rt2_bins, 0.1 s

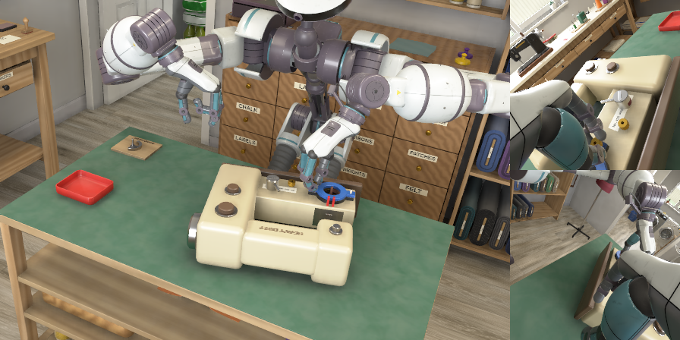R 690 -91 213, 0 0 -100, -27 96 0, 26, tips 21 26 153, 22 90 154, 9 54 93. L 699 235 137, 0 -1 -100, -92 38 -1, 6, tips 22 -42 153, 34 -68 155, 9 -70 154. Base. Camera 1873 537 874, -80 -31 -52, -41 91 8

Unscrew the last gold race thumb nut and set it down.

0 128 128 128 128 128 128 198 128 128 128 128 128 128 128 128 128 127 128 129 129 128 159 255 128 128 128 128 128 128 128 128 128 128 128 128
